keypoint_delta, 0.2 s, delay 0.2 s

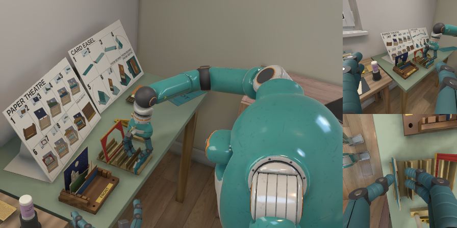R -44 947 1099, -9 99 -5, -90 -6 43, 17, tips 0 -18 146, 12 17 147, -12 16 147. L -85 737 641, -43 8 90, 90 4 42, 126, tips 0 75 145, 12 -74 147, -12 -74 147. Base. Camera 1790, 5 57 82, 100 -9 0

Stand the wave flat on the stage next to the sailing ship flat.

R505525495491500507503499501t500504500i500496500m500497500 L500500500 B500500500
